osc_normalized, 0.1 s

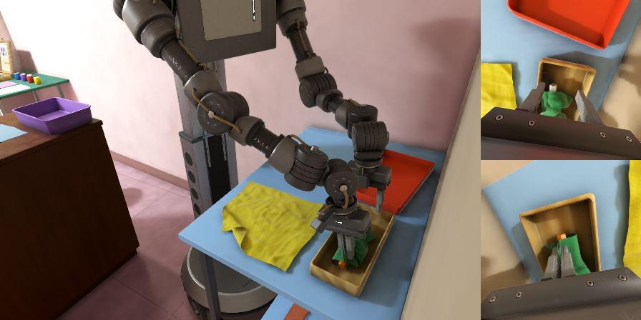R 639 -72 44, 21 5 -98, -95 -23 -21, 4. L 580 92 75, 10 2 -99, 97 23 10, 60. Base. Camera 920 -577 623, -71 51 -49, 61 79 -7

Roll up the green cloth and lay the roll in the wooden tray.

[0.000, 0.000, 0.000, 0.000, 0.000, 0.000, 0.64, 0.000, 0.000, 0.000, 0.000, 0.000, 0.000, -0.09, 0.000, 0.000, 0.000]
